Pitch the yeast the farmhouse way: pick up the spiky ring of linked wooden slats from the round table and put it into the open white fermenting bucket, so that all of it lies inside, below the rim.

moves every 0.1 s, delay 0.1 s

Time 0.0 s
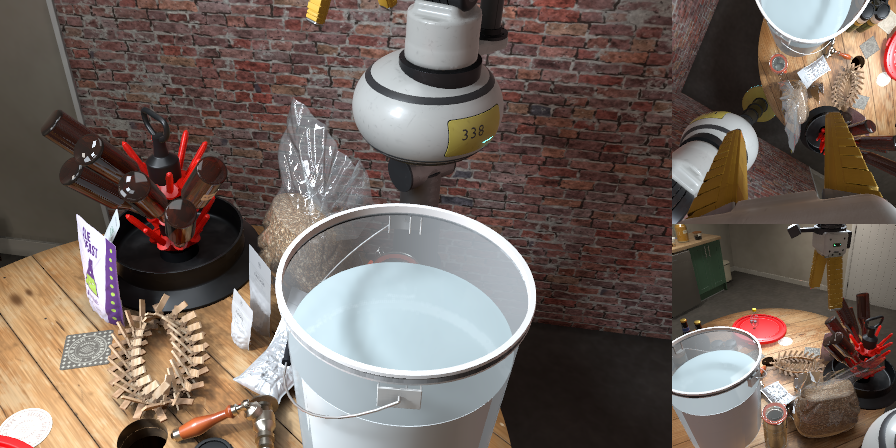C537 R508589507500600500417500444111e566504600

hold
R496504498500501500500
R491510495501502500497
R483518490503504501500
R476526485504505502500
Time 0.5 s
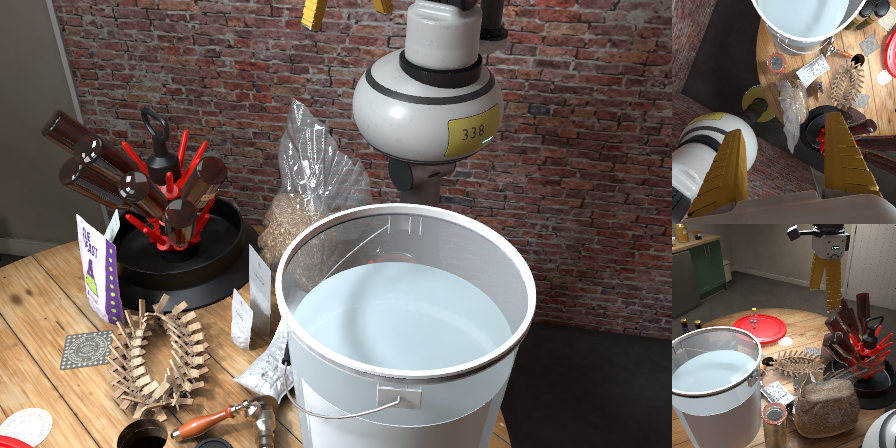C537 R506592506500600501416501446109e564503597

R471532481504506502500
R468535480504507502495
R466537479504508502500
R464538479505508502500
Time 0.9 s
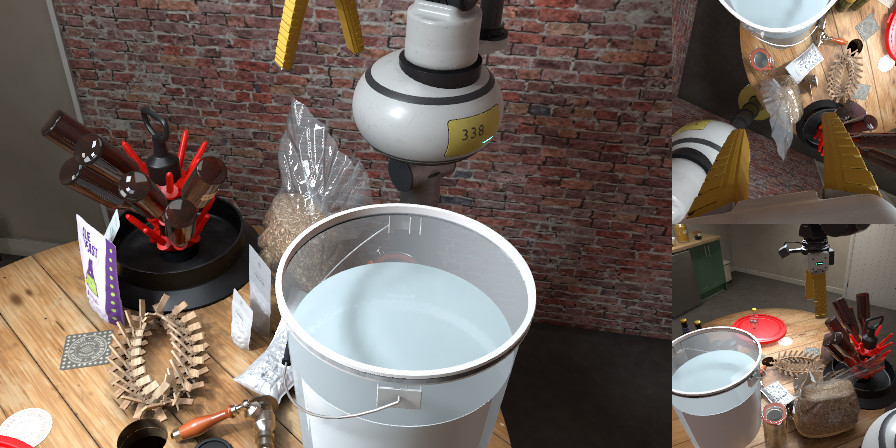C537 R491608497498600508411502455103e550503575

R464538478505507502500
R464539478504507503496
R466538479503506503500
R466538480504506502500
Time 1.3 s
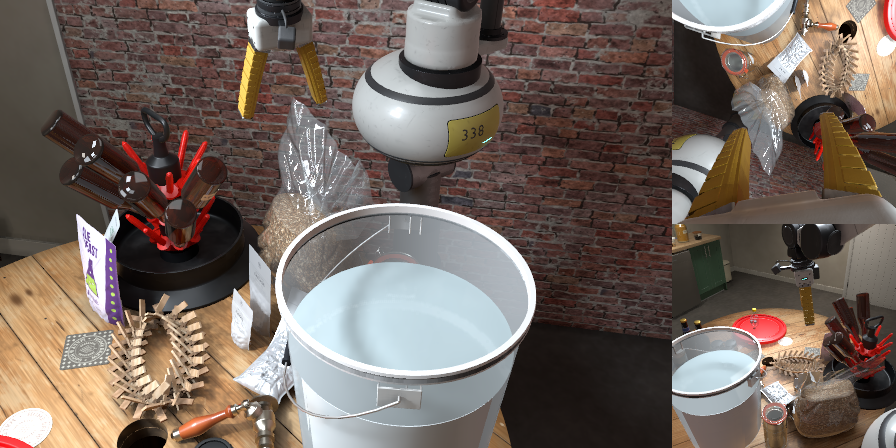C537 R478622489497599514407502464099e539508560

R465537479504506502500
R464538478503506502496
R464539478503505502500
R465538479503505502500
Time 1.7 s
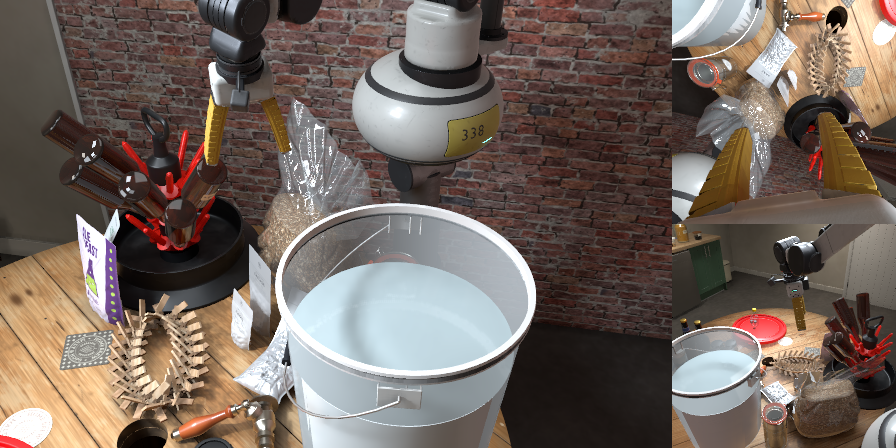C537 R464638480497598520404502472095e524519542

R466538479502505502500
R466538479502505502496
R465537479502504502500
R465538479502504502500
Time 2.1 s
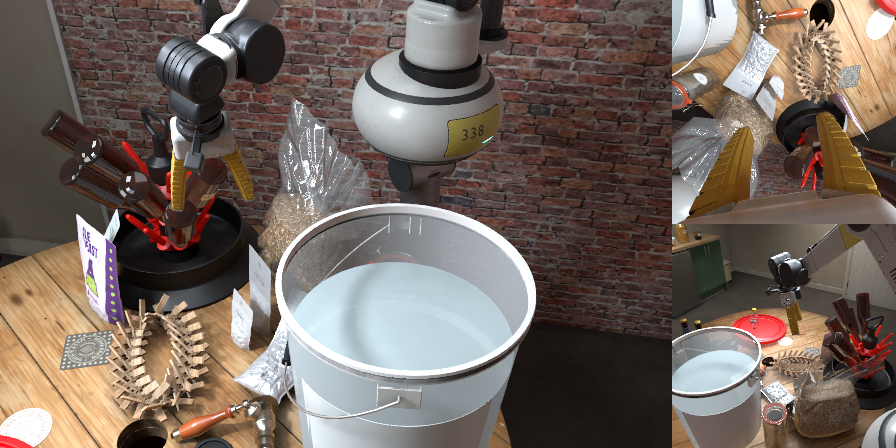C537 R449655471496597525402502480092e511536529

R467537480502504502500
R471533482502503502500
R477524486
R483518489500501501500
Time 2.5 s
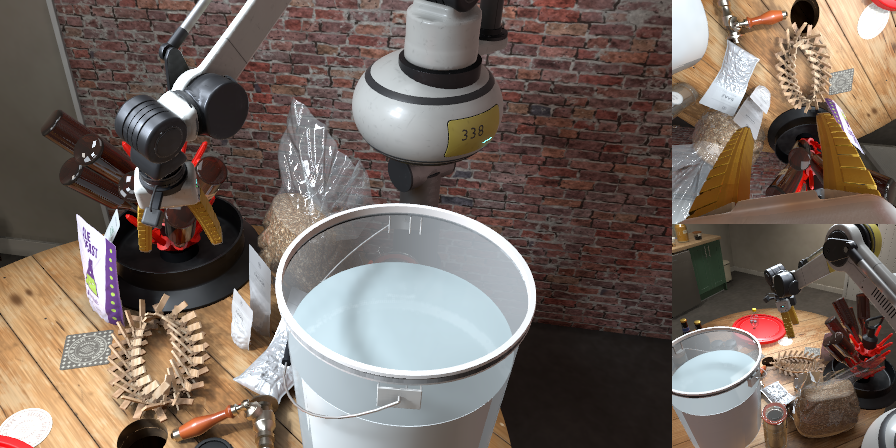C537 R436669463496596529401501485092e502557519

R489511493
R493508496
R497504498
hold
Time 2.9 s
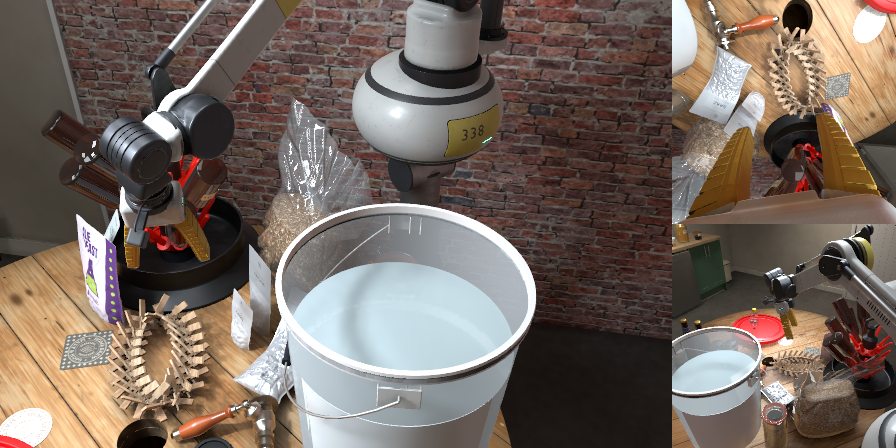C537 R432674461496596529401501485092e499568517

hold
R500500500
R500503500e500503500
R500509500500501500500e500509500
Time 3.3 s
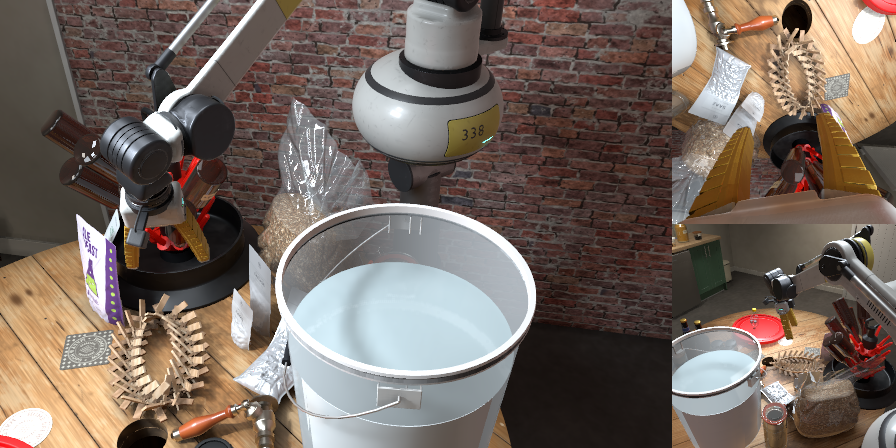C537 R432674460496596529401500485092e499567517

R500515500e500516500
R500521500e500521500
R500527500e500526500
R500528500e500526499
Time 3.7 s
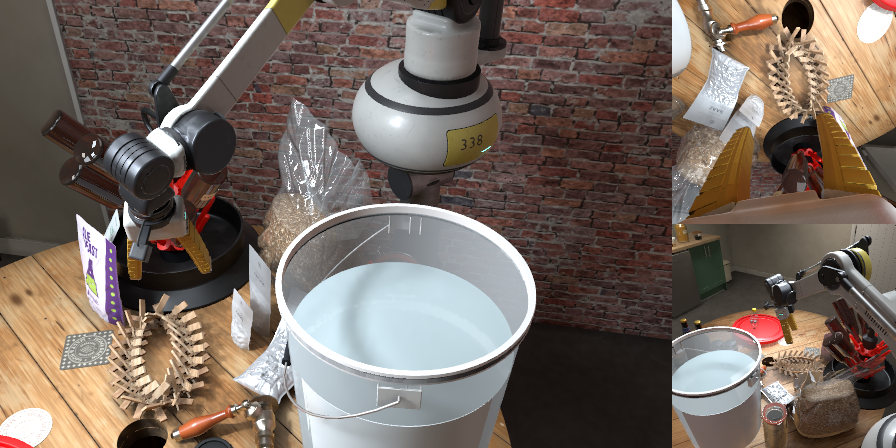C537 R432682461496596529401500486092e499573517

R500524500e500523499
R500520500e500520500
R500520500e500520500
R500519500e500519500
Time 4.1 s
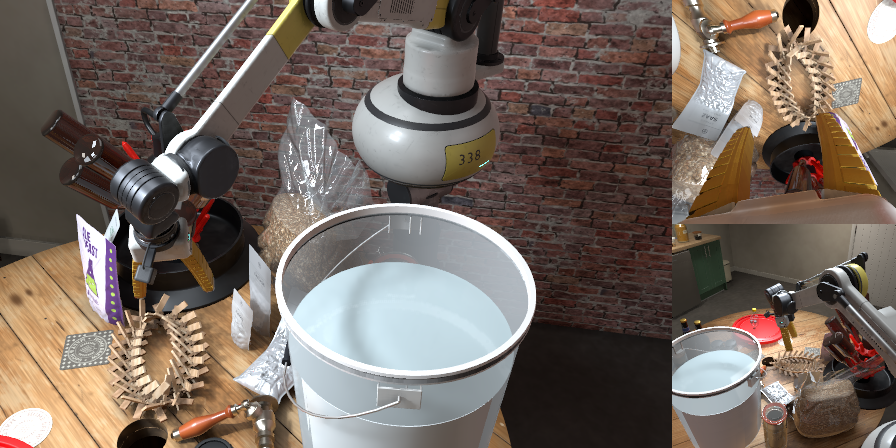C537 R432693461496596529401500486092e498586517

R499519499e500520501
R500518500e500519500
R500521500e500521500
R500521500e500520500
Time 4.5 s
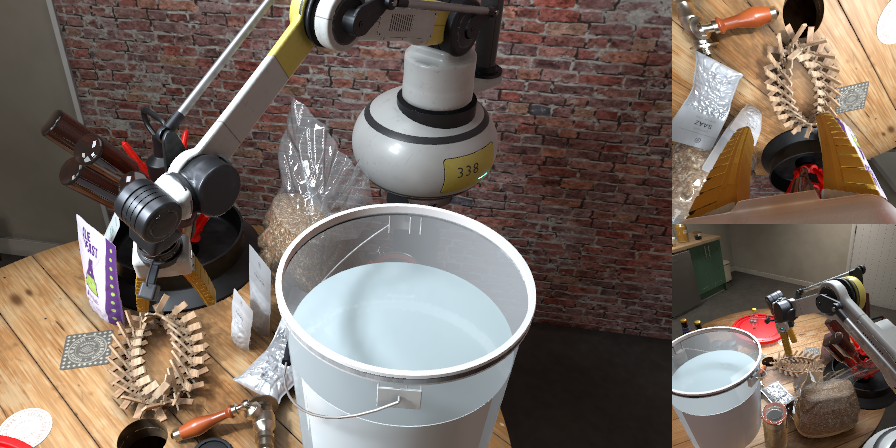C537 R432700461496596529401500486092e498592517

R500517500e500517500
R500518500e501518500
R500519500e501519500
R500517500e500517500
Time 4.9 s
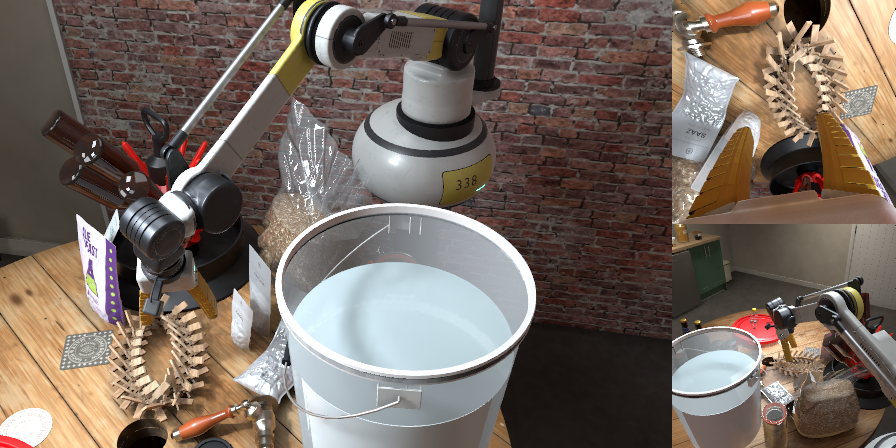C537 R432708460496596529401500486092e498600517

R500516500e501516500
R500517500e500518501
R500516500e501517501
R500513500e501514501
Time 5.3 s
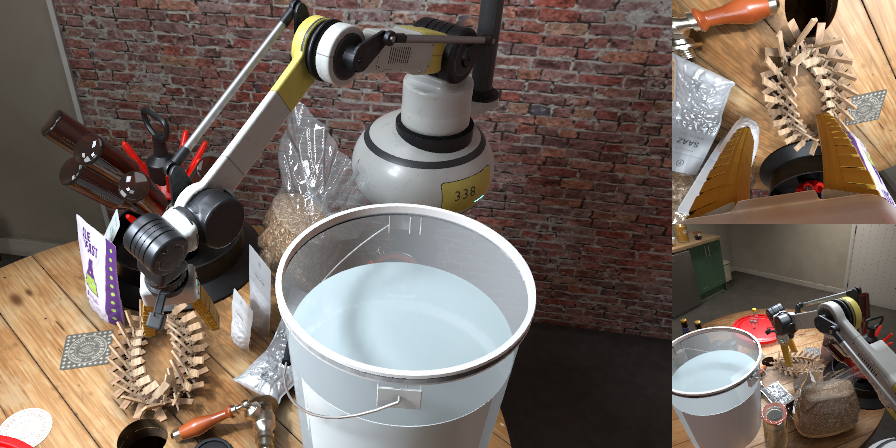C537 R432716460496596529401500486092e498609517

R500506500e501508501
hold
hold
hold
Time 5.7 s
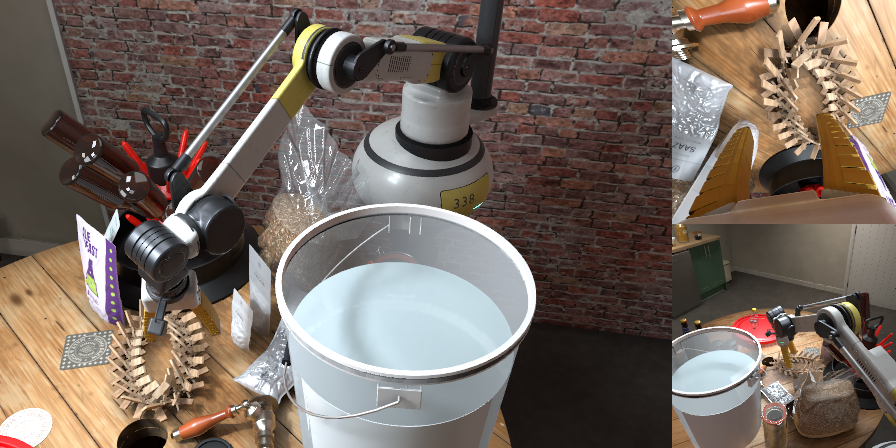C537 R431717460496596529401500486092e499611517

hold
R500509502
R500517504
R500525506
R500528507
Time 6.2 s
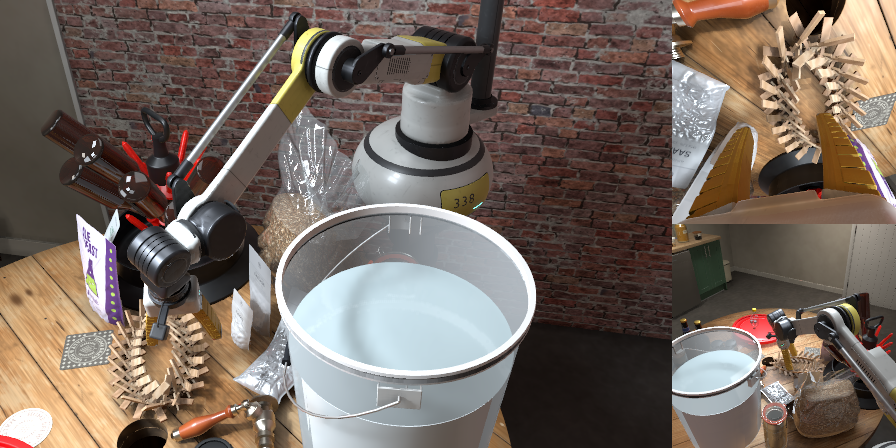C537 R432722461496596529401500486092e498612517

R499529508
R499529509
R499524507
R499518505500501500460
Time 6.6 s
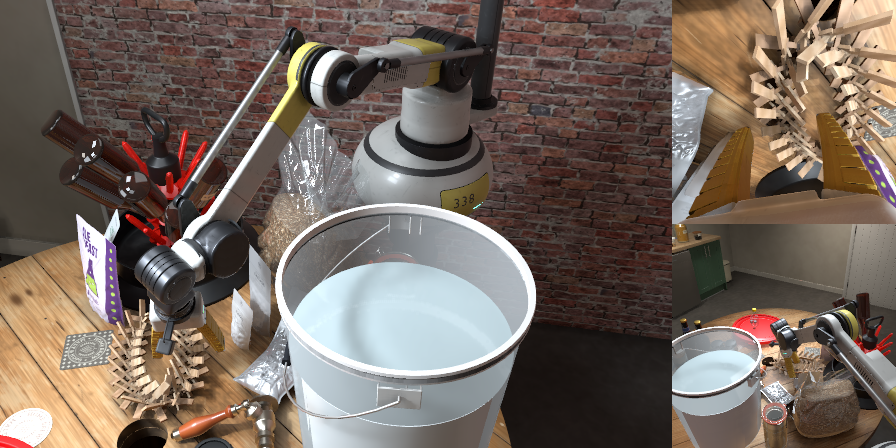C537 R431734465496596529401500486092e496619516

R500511503500500500460
R500506502500500500460
hold
R500501500500500500460
